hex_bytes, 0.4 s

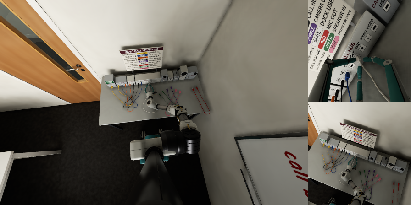R -72 1163 686, -12 25 96, 3 97 -24, 26, tips 0 -19 199, 17 10 200, -16 10 200. Base. Camera 1202, 0 93 36, 100 0 0

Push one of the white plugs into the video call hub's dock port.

7FA804804800800800EF280087980E7827C07FF83E7D97FF800800800
